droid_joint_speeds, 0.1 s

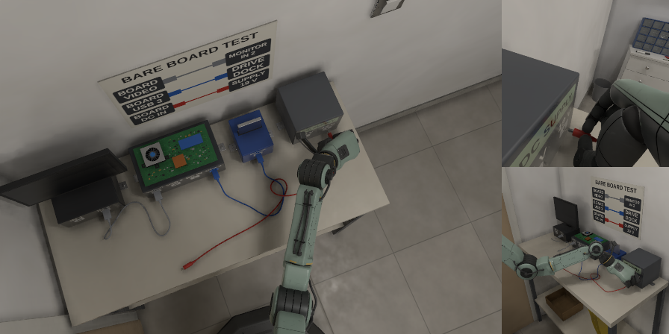R joints 27 30 77 -24 -66 66, 721 -384 41, 42 -2 -91, 11 -99 7, 0, tips 22 43 129, 25 66 132, 8 54 76, -13 52 67. Torso joints 605. Camera 354 -28 1418, 25 -7 -97, -28 -96 0

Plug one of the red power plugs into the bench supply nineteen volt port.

[0.01, -0.04, 0.07, 0.01, -0.02, -0.02, 1.00, 0.000, 0.000, 0.000, 0.000, 0.000, 0.000, 0.000, 0.000, 0.000, 0.000, 0.000, 0.000, 0.000]
